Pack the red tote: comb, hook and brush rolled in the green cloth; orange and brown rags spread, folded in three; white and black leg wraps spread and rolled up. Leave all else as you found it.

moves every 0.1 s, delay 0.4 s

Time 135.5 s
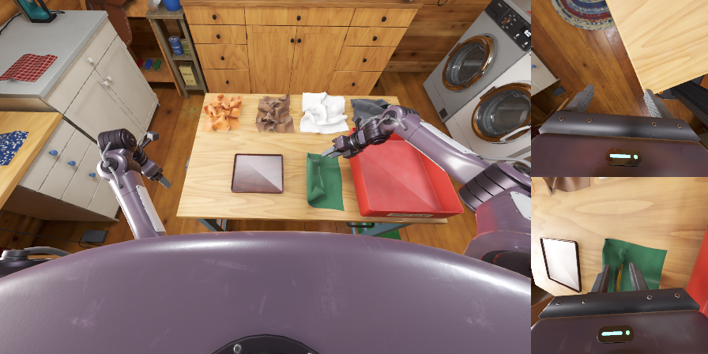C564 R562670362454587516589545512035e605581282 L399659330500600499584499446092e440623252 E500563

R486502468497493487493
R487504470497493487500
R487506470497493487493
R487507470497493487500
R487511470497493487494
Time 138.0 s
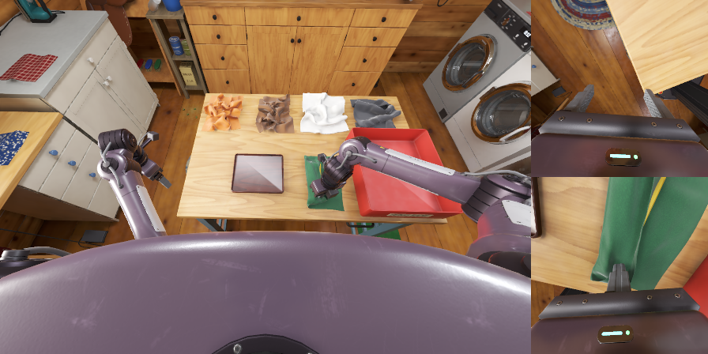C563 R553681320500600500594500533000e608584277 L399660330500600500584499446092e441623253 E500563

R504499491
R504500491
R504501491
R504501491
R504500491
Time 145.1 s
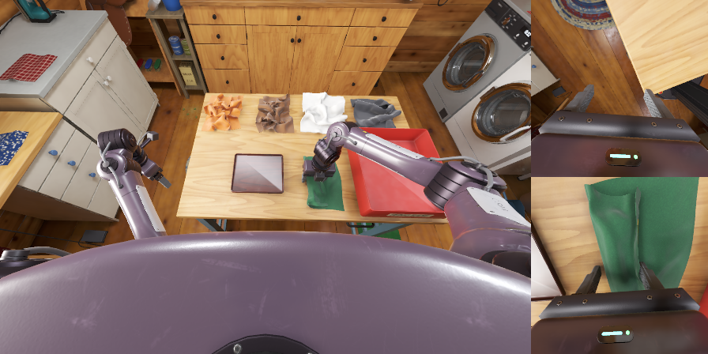C564 R547684339500600500600500496065e594588288 L399659330500600500584499446092e441623253 E500563

R498499499
R498500499500500500497
R498500499
R499499499500500500497
hold
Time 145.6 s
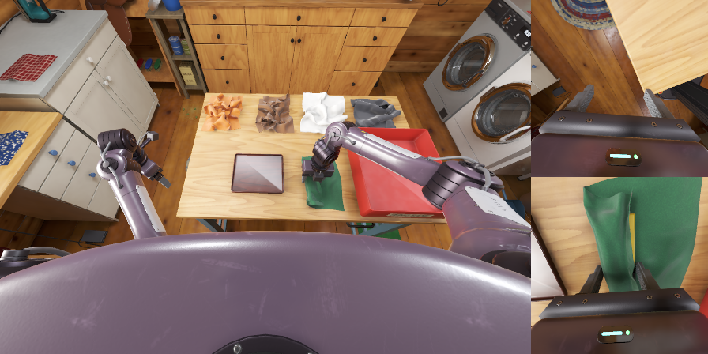C564 R546684339500600500600500495059e594589288 L399659330500600500584499446092e441623252 E500563

R500499499500500500497
hold
R500499499500500500497
hold
R500499499500500500497
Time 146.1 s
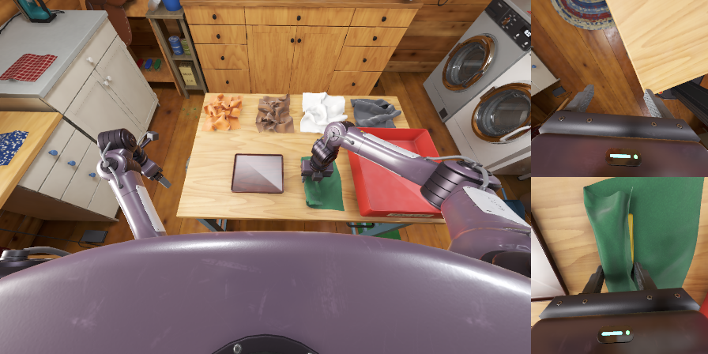C564 R545684339500600500600500495051e593589288 L399659330500600500584499446092e441623252 E500563

hold
hold
R500499499501500500497
hold
hold
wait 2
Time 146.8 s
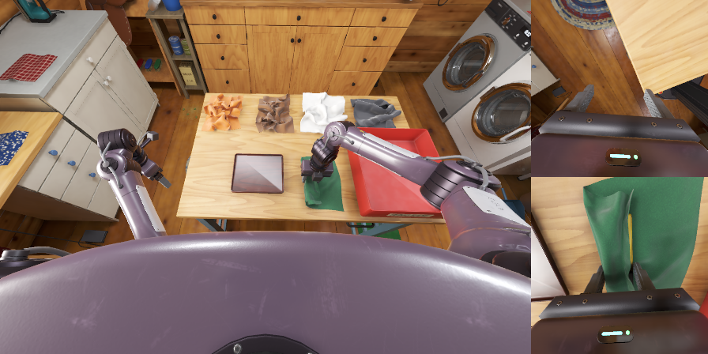C564 R545684339500600500600500495050e594589288 L399659330500600500584499446092e441623252 E500563

R500499499500500500503
R501499499
R501499499500500500516
R501499499
R501499499
hold
R501498499
R501491499
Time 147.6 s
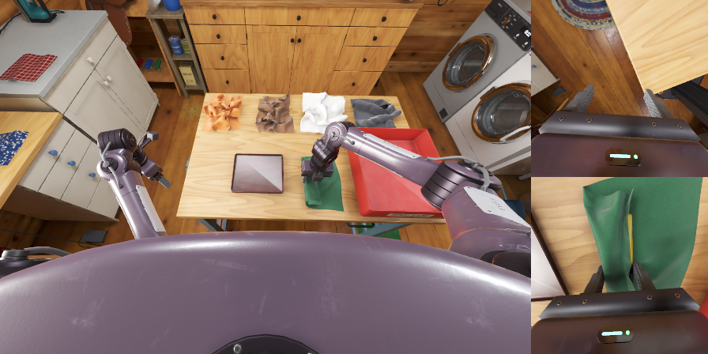C564 R546684339500600500600500495064e594589288 L399659330500600500584499446092e441623252 E500563

R501482500
R501478500
R503479502500500500494
R510485510502499500500
R518490520504499500493e506489502
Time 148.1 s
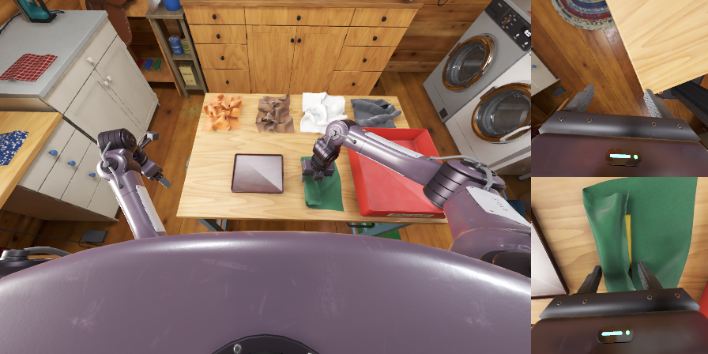C564 R546680339500600500600500495066e595587288 L399659330500600500584499446092e441623252 E500563

R523495524505499500500
R523497525506499500500
R523500523506499500493
R523501523506499500500
R523502523506499500493
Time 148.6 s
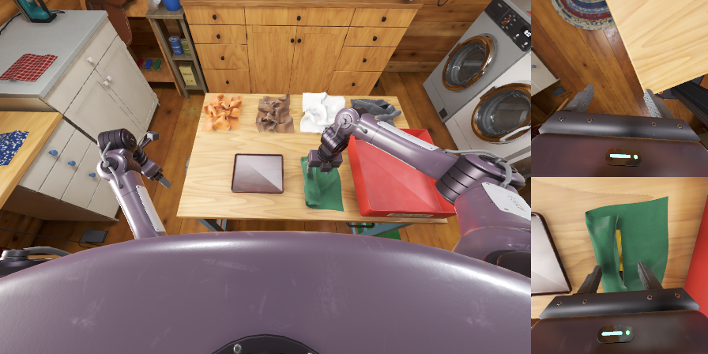C564 R553673347500600505600500496059e598583288 L399659330500600500584499446092e441623252 E500563

R524504523506500499500
R524506523506499499493
R521506520506499500500
R513503512
hold
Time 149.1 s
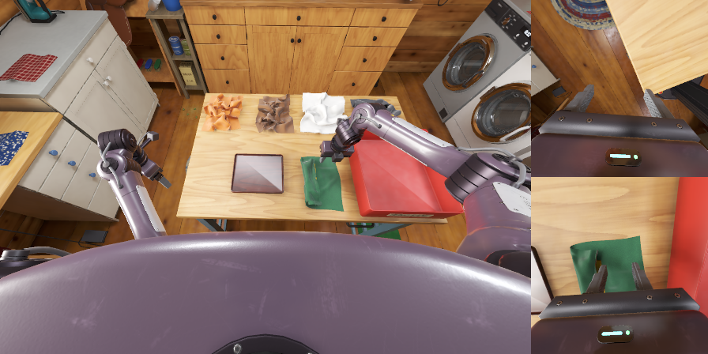C564 R566674360500599515600500498045e601581287 L399659330500600500584499446092e441623252 E500563

hold
hold
hold
hold
hold
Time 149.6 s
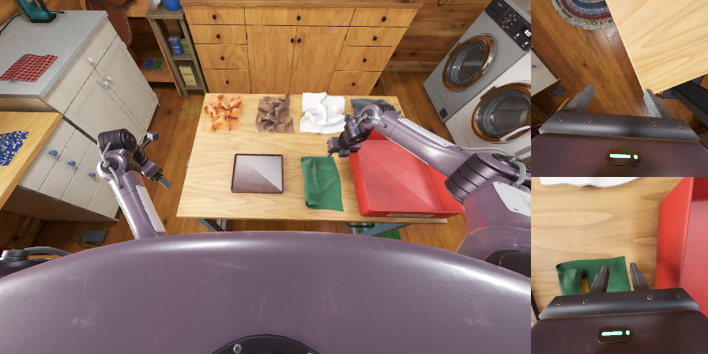C564 R572676366500598521600500499038e600581287 L399659330500600500584499446092e441623252 E500563

R499500499 B500499500
R497499499 B500498500
R496499498 B500496500
R495499499 B500495500
R494500499 B500494500
R493499499 B500493500
R492499499 B500492500
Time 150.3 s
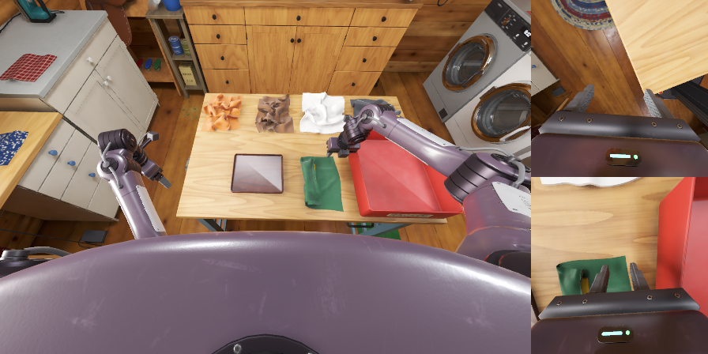C564 R571676366500598521600500499038e601581288 L399659330500600500584499446092e441623252 E500563

R490499499 B500491500
R489499499 B500490500
R489499499 B500489500
R489499499 B500488500
R487499499 B500487500
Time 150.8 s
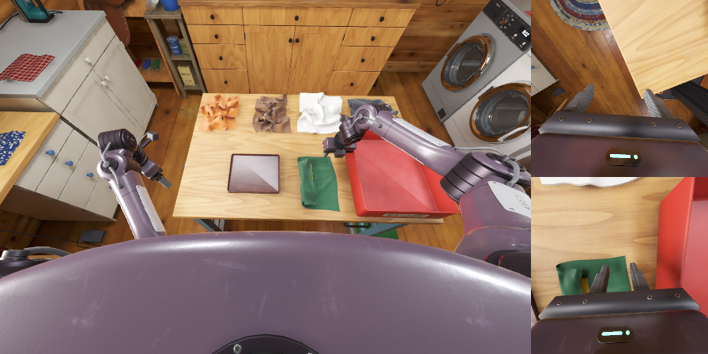C564 R567676366500598521600500499038e599582289 L399659330500600500584499446092e441623252 E500563

R486499498 B500487501
R486499498 B500486501
R485499499e491499507 B500485500
R484499499 B500485500
R485499499 B500485500
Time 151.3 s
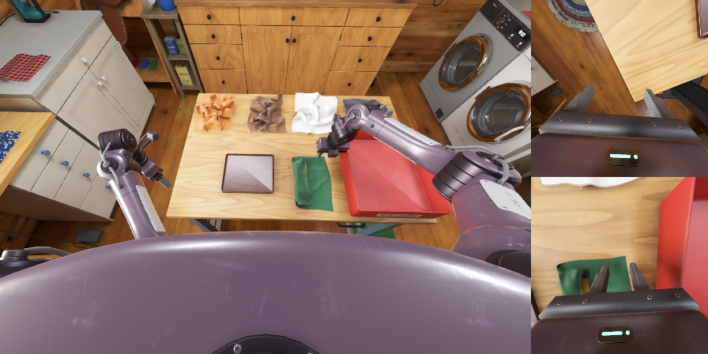C564 R560676366500598521600500499038e596583290 L399659330500600500584499446092e441623252 E500563

R484500499 B500484500
R484499499 B500483500
R484499499 B500483500
R483499499 B500484500
R483499499 B500484500
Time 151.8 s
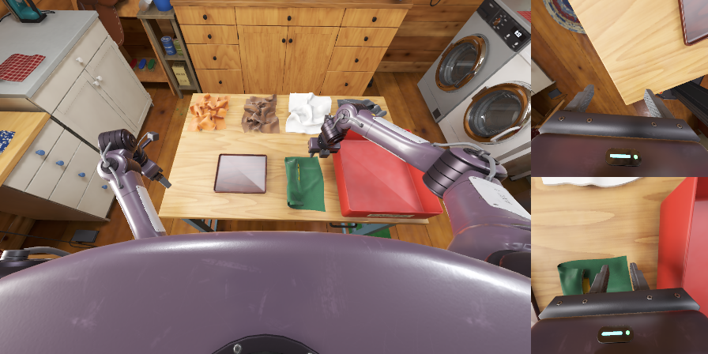C564 R552677366500598521600500499038e592584293 L399660330500600500584499446092e441623252 E500563

R483499499 B500483500
R484499499 B500483500
R484499499 B500484500
R484499499 B500484500
R484499498 B500484500
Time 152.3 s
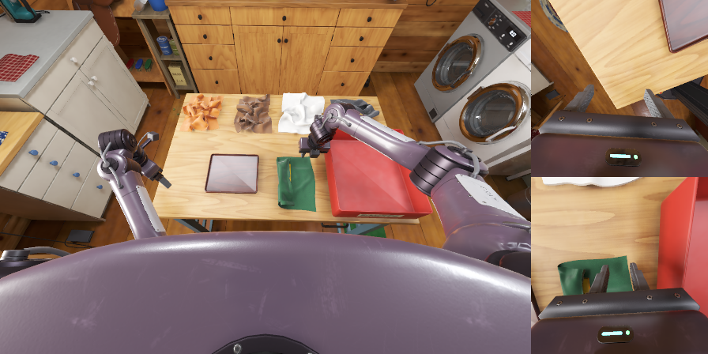C564 R543676366500598521600500499038e587586295 L399660330500600500584499446092e441623252 E500563

R485499498 B500485500
R486500499 B500486500
R486499499 B500486500
R487499499 B500487500
R488499499 B500487500
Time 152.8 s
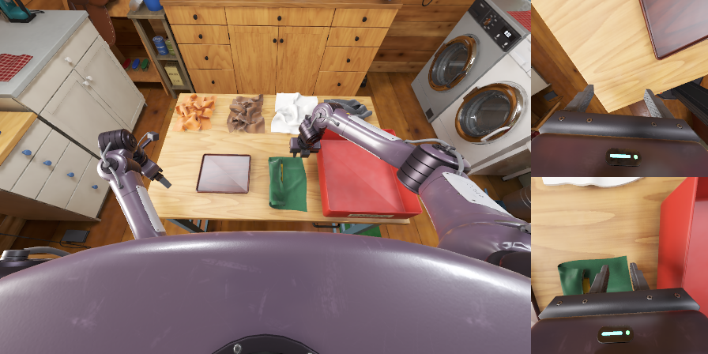C564 R534676366500598521600500499038e581587297 L399660330500600500584499446092e441623252 E500563

R489499499 B500488500
R490499499 B500489500
R490499499 B500491500
R491499499e492497505 B500491501
R492499498 B500492500
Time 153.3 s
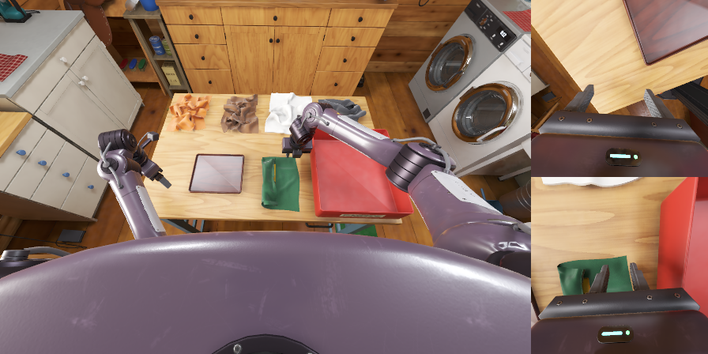C564 R527676366500598521600500499038e576588299 L399660330500600500584499446092e441623252 E500563

R494499499 B500493500
R496499499 B500495500
R496499499 B500496500
R496499499 B500497500
hold
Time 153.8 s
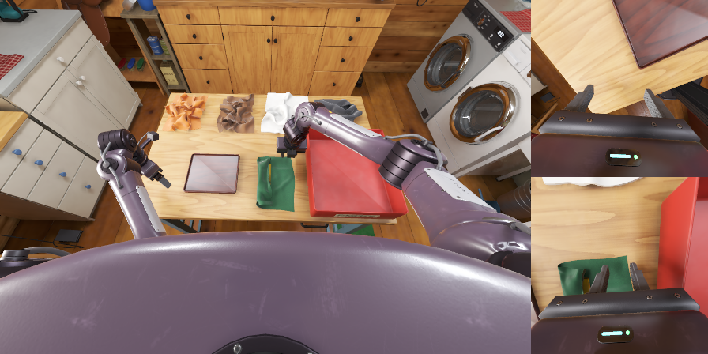C564 R522676366500598520600500499038e573587300 L399659330500600500584499446092e441623252 E500563

B500499500
hold
hold
hold
hold
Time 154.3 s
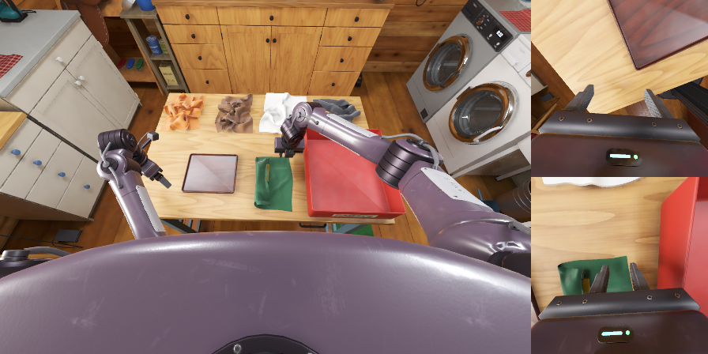C564 R521676366500598521600500499038e572587301 L399659330500600500584499446092e441623252 E500563

L503499501
L508498506502499501500
L513497511503499502500
L519496515504499502500
L526495519505498501500
L533494522506497501500
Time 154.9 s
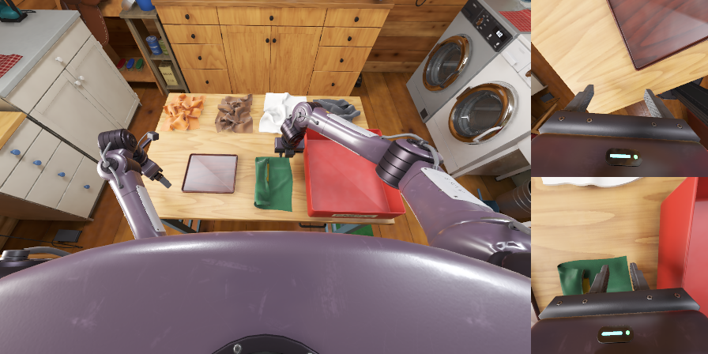C564 R521676366500598521600500499038e572587301 L400659331500600500584500446092e441623252 E500563

L540493525507497501500
L547493525508497500500
L555492524509498499500
L561491521509497498500
L565491517509496497500
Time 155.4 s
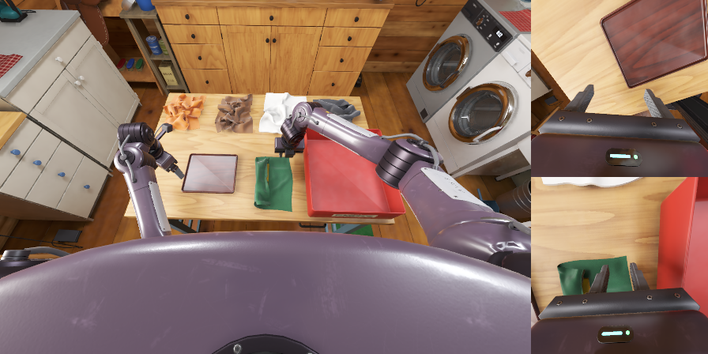C564 R521676366500598521600500499038e572587301 L414657341497600509586507449092e441623252 E500563

L566492511508495497500
L567494503506494497500
L568497496505493496500
L569500488505494494500
L568503481504494494500
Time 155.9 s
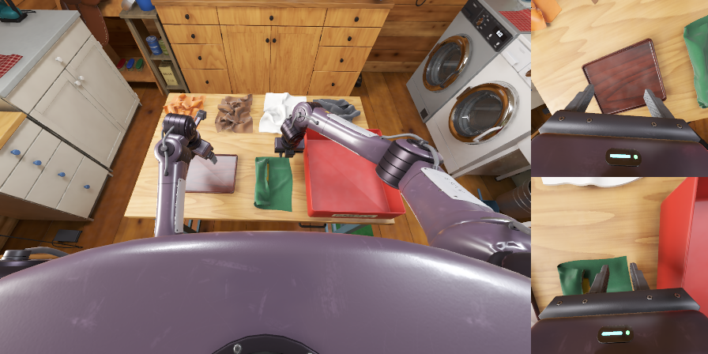C564 R520676366500598521600500499038e572587301 L446653353499597524589512457092e439623252 E500563

L566506474502494494500
L562509468501494493500
L556511465500494494500
L548513466500493496500
L540516469499493497500
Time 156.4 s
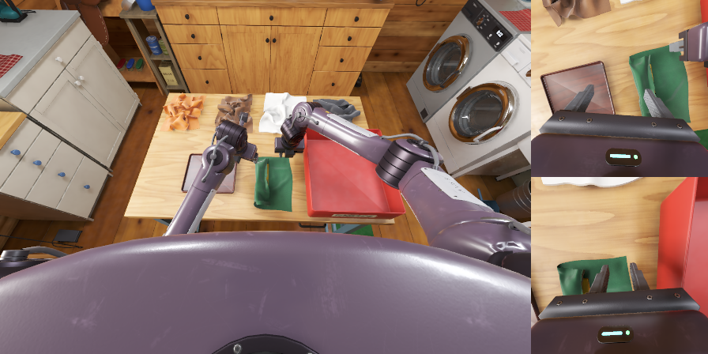C564 R520676366500598521600500499038e572587301 L488654345503594533595507471092e436622254 E500563

L532518469499493498500e502498510
L526517470500493499500e499497510
L518517472500493499500e500498509
L514516474499494499500e501498506
L509515477500495500500e501499505
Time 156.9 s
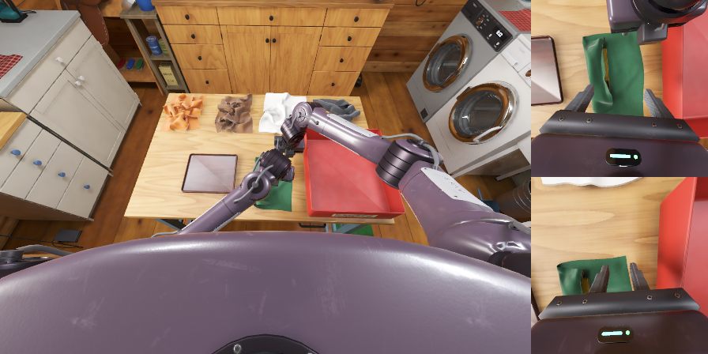C564 R520676366500598521600500499038e571587301 L511661329506594533598500482092e435621259 E500563

L506513480500495500500e501499504
L503511484500496500500e501499503
L502508489500497500500e501499501
L500505493
L500501496
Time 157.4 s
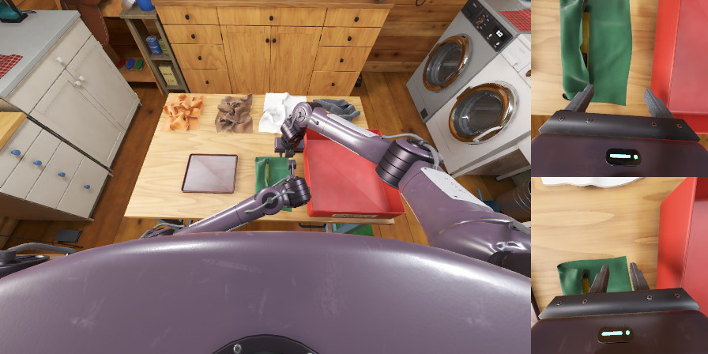C564 R520676366500598521600500499038e571587301 L520670315502594534600500495092e434620263 E500563

hold
hold
L499499499501500500500
hold
R500499499500500500497 L500501500500500500493
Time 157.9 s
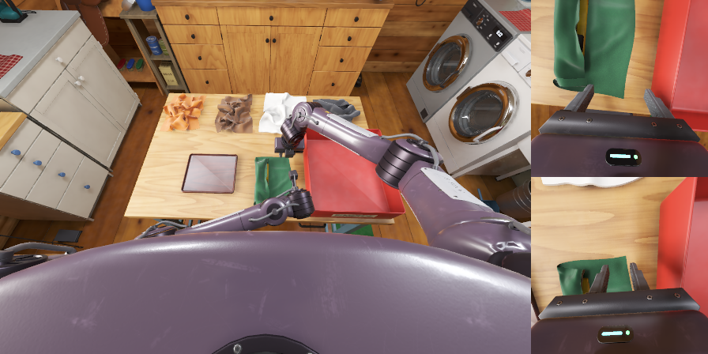C564 R520676366500598521600500499038e571587301 L521674311501594534600500499092e434620264 E500563

R501500500 L500502501
L500503502
R501500500 L500503502500500500493
R501500500 L500503502
R502500500 L500503502500500500493
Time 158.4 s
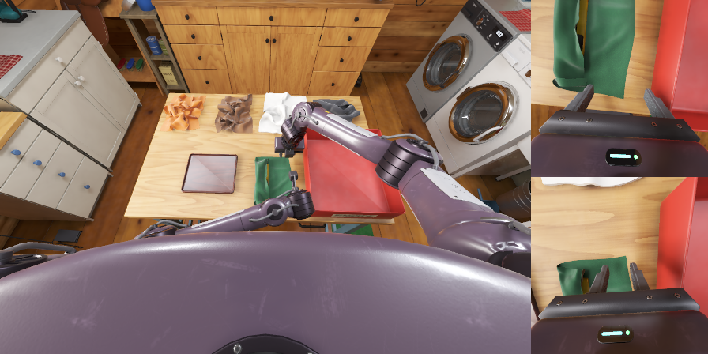C564 R521677367500598520600500499035e571587301 L521674312500594534600500499085e434620264 E500563

R502500500 L500503502
R501501500501500500497 L500503502500500500493
R501502500 L500504501
R500505499 L500506500501500500493
R500506499 L500507499
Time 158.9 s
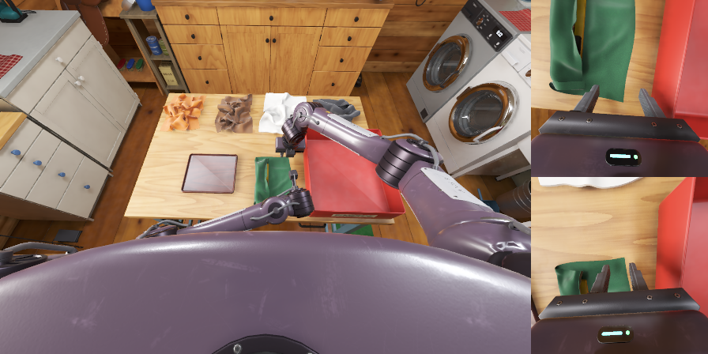C564 R522677367500598520600500499035e571587301 L521676313500594534600500499072e435620264 E500563

R499507499 L499507499500500500493
R499507499 L499507499
R499507498 L500507499500500499493
R500507498 L500507499
R500507498 L499508499500500500493
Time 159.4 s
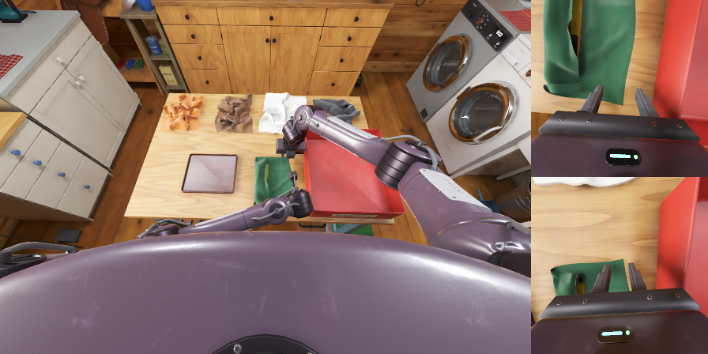C564 R522680367500598521600500499032e571588300 L521680314500594534600501499051e436619265 E500563

R499505499 L499506499
L500502499500500500495
R499500499500500500496 L499501499
R499500499 L498501499500500500495
R499500499500500500493
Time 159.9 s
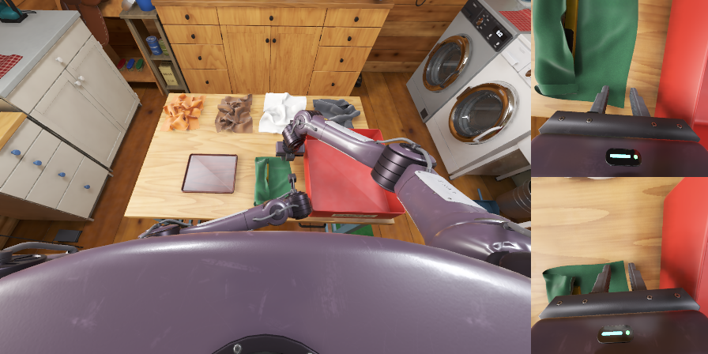C564 R522684367500598521600500499031e569590300 L521684314500594534600500499037e436619265 E500563

R498500499 L497501499500500500494
hold
R498500499500500500493 L497501499500500500496
L497501499500500500493
R499500499500500499495 L497501499500500500495
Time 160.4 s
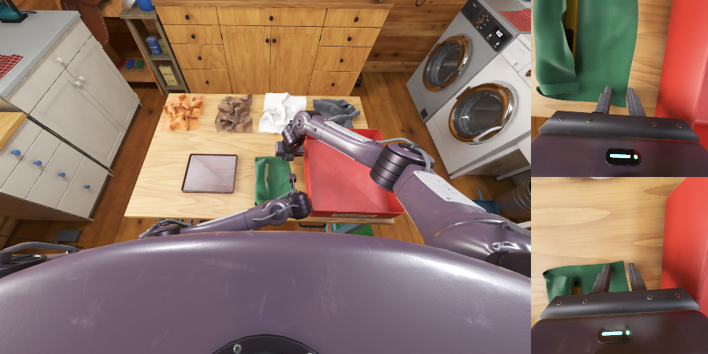C563 R521684368500598521600500499024e569590300 L521684314500594534600500499021e436619265 E500563

R498500499 L498501499500500500494
R498500499500500500497 L498501499
R498500499500500500496 L498501499500500499497
R499500498500500500497 L497501499
R498500498 L497501499500500500497
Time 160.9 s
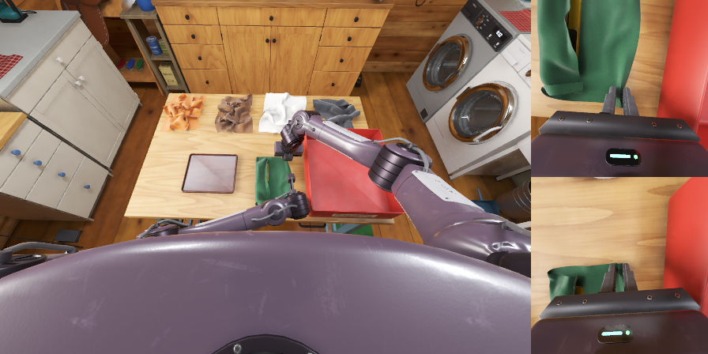C563 R520684368500598521600500499012e568590301 L520684314500594534600501499007e435619265 E500563

R498500499 L497501499
L497501499
R499500499500500500497 L497501499500500500504
hold
R499500499500500500504
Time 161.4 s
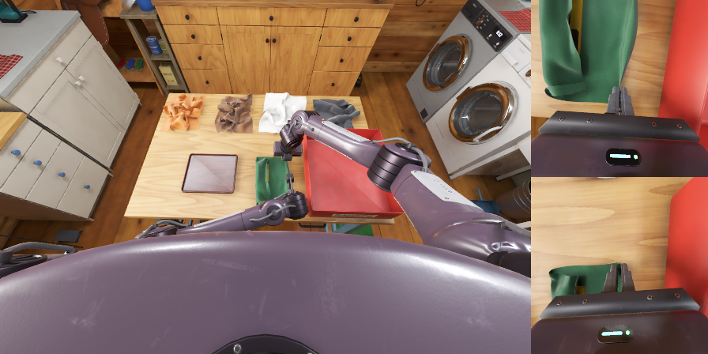C563 R519684368500598521600500499006e567590300 L519684314501594534600500499002e434619265 E500563

hold
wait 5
R497494499 L497495499
R496488499 L495489499
R496484499 L495485500
R496484498 L495485499
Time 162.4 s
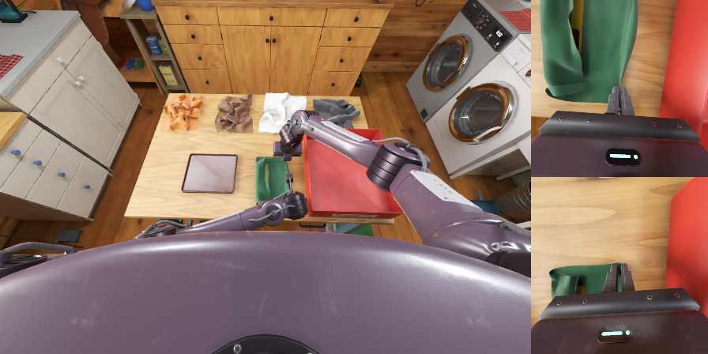C563 R519684368500598521600500499006e567590301 L519684314501594534600499499002e434619264 E500563

R496485499 L496485499
R496485499 L496486499
R494486499 L494487499
R491487499501500501500 L491488499
R490488499501500502500 L490488499500500499500
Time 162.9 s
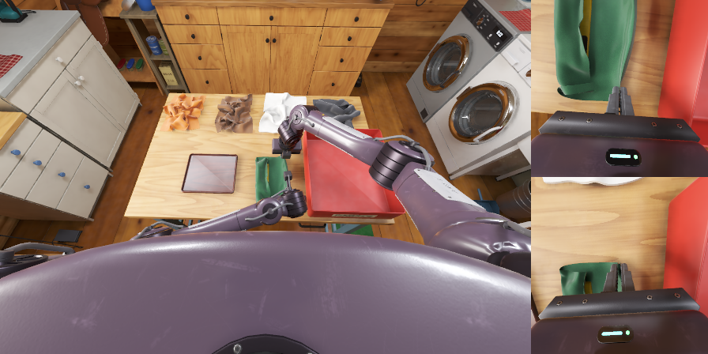C564 R518678367500598521600500499006e568588301 L517677314501594534600499499002e431620263 E500563

R490488499501500502500 L490488499500500498500
R490488499502500502500 L490489499
R490488499 L490489499500500499500
R491488499501500501500e497495504 L490488500
R490488499501500502500e498495504 L490489499500501499500
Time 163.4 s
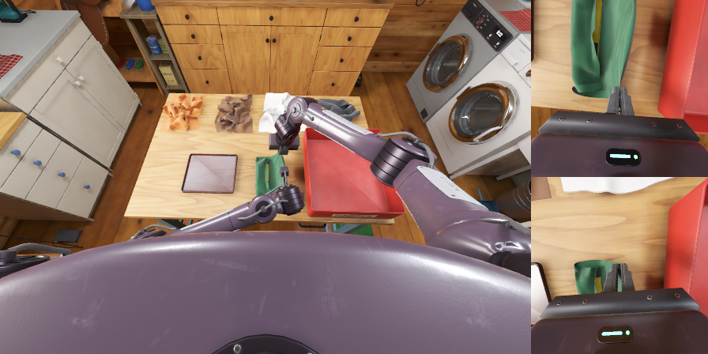C564 R514671367498598522600502499006e569587302 L513671314502594534600498499002e427620260 E500563

R489491499501500502500e497497502 L489491499500501498500
R488493499502499502500 L488493499
R487493499502499502500 L488494499501500499500
R487494498502500502500 L487494499501500499500
R486493499502500503500 L487494500500500498500
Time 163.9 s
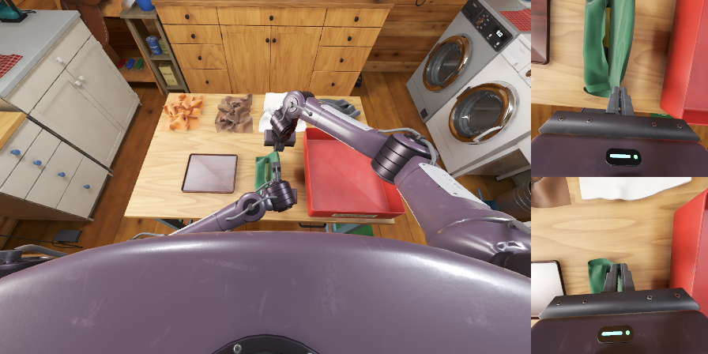C564 R508665367495597524600505499006e568585303 L507664314505594534600496498002e423620255 E500563

R487494499 L487494499500500498500
R488494499501500502500 L488494498500500498500
R489494499502500502500 L489494499
R493496498 L493497499
hold
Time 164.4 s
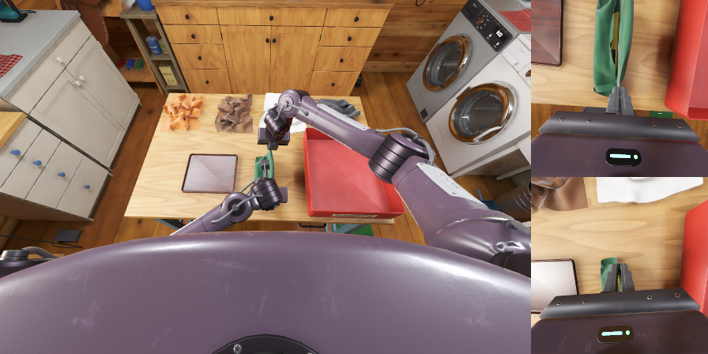C564 R501662368491596527600510500006e566585303 L501661314508594534600493497002e419620248 E500563

R500499499
hold
L500499499
hold
hold
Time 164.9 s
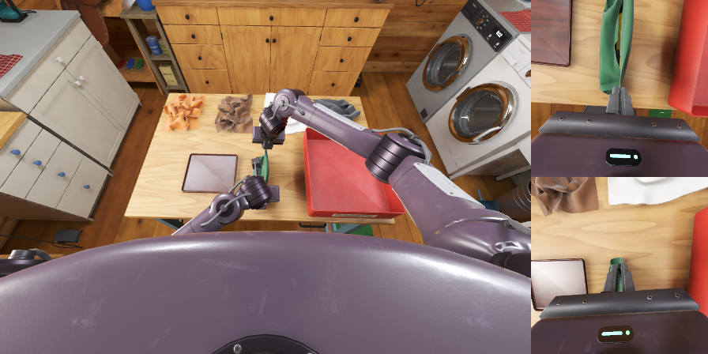C563 R497660368489595529599511500006e566586303 L497660314509594534600491497002e418620244 E500563

R501499499
hold
hold
hold
R497497499 L497497499500500499500
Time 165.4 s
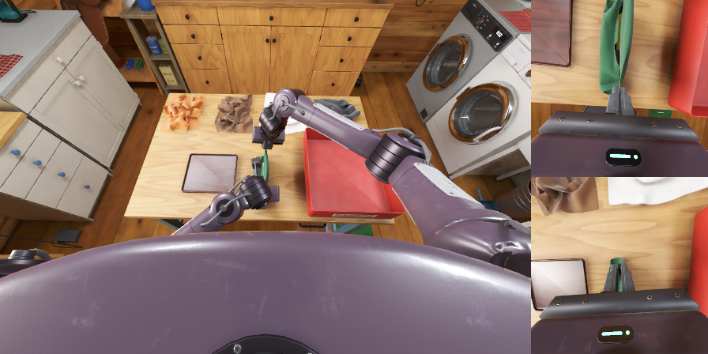C564 R497660368489595529599511500006e566586303 L497660314509594534600491497002e418620244 E500563

R494494499501500501500 L494495499
R492493498 L493494499
R493494498 L492494499
R493494499500500501500 L492494499
R494494499 L493495499500500499500
R496496499
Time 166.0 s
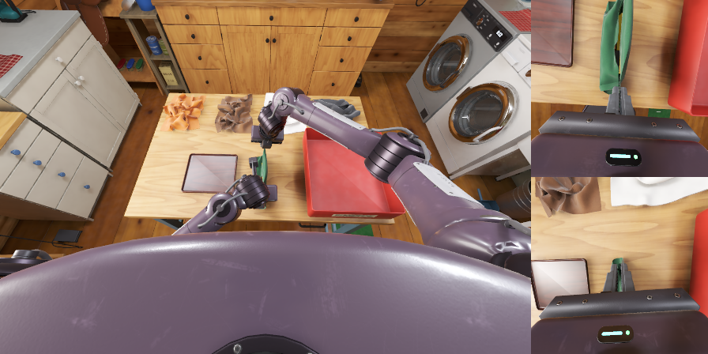C564 R495658367488595530599512501006e565585304 L494658314510594534600490497002e418620241 E500563

R499498499501500500500 L499498499
hold
hold
L501500499
hold
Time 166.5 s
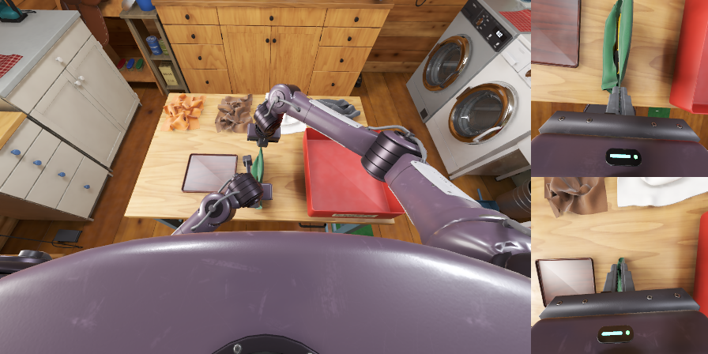C563 R493656368487595530599513501006e563585304 L492656314511594534599489497002e418620237 E500563

hold
hold
hold
R496502499 L497502499
R493504499501500501500 L493504499500501499500
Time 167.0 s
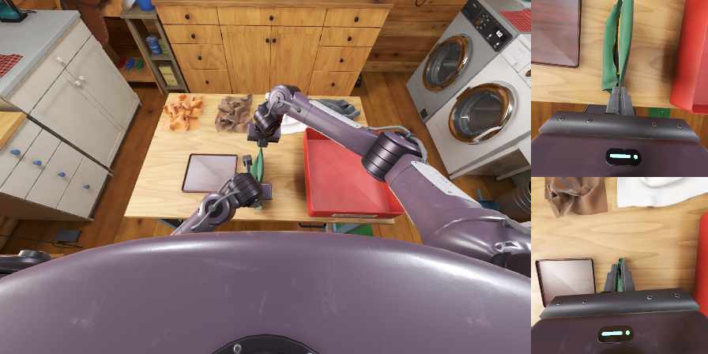C564 R493656368487594530599513501006e564585304 L492656314511594534599489497002e418620237 E500563

R491504499502500501500 L491505499
R492504499502500501500 L492505498501500498500
R492504499502499502500 L492505499
R492505499 L492504499500500499500
R492505499501500501500 L493504499500501499500
R492505499501500501500 L493505499500500498500
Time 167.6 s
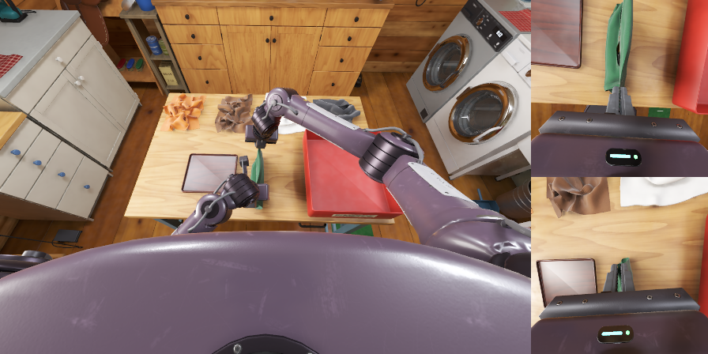C564 R489658368486594532599514501006e562586304 L489658314512593533599488497002e417620232 E500563

R493505499502500501500 L493507499
R494507498 L493508498500500499500
R494508498501500502500 L493508499
R494507499 L494508499
R495507500501500501500 L494507499500500499500
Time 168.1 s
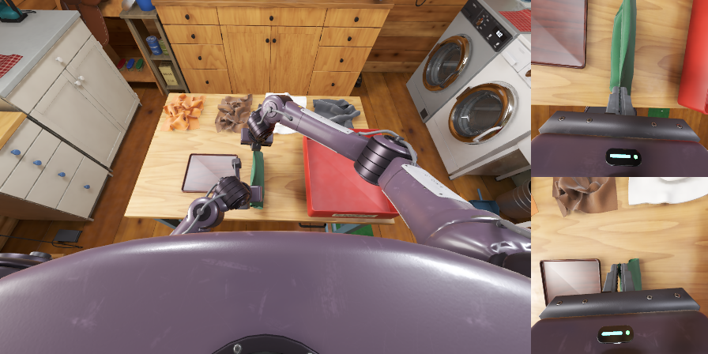C563 R485661368484593534599516502006e560588303 L484661314515593534599485497002e419619225 E500563

R494507499501500501500 L494507499
R494507498501500501500 L495508499500500499500
R494507499501500501500 L494508499
R495509499501500501500 L495509498500500499500
R496510499501500501500e495500500 L496510499
